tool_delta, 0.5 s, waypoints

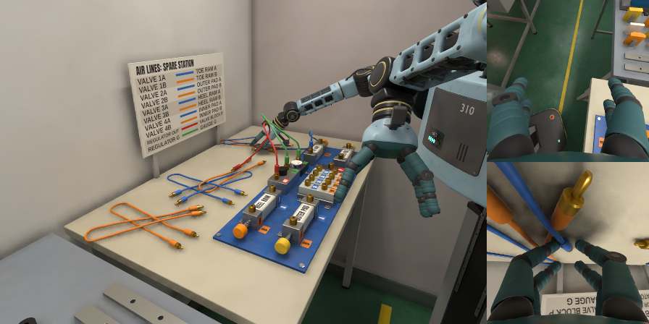R 50 468 1246, -65 73 21, -31 0 -95, 20, tips 18 -19 131, 19 18 131, -19 18 131, -19 -18 131. L 220 252 414, -22 77 -60, -94 0 35, 112, tips 19 66 131, 19 -66 131, -19 -66 131, -19 66 131. Base. Camera 495, -1 40 92, 100 2 0

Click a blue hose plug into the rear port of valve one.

R503498503500500500480t501509500i500494500m500492500r500509500 B500500500
